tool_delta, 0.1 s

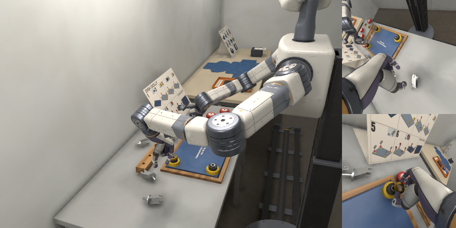R 98 782 1426, 1 100 0, -25 0 97, 17, tips 17 25 106, 18 69 107, 6 45 63, -10 43 56, -22 41 51. L -62 663 929, -19 97 -17, -71 -25 -66, 28, tips 15 -17 124, 15 -76 125, 6 -44 74, -10 -40 66, -21 -39 59. Base. Camera 847, -2 44 90, 100 4 0

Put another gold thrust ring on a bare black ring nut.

R511496508500500500485t500506498i501493498m500499500r500500500l500500500 L500500500t500500500i500501500m500500500r500500500l500500500 B500500500
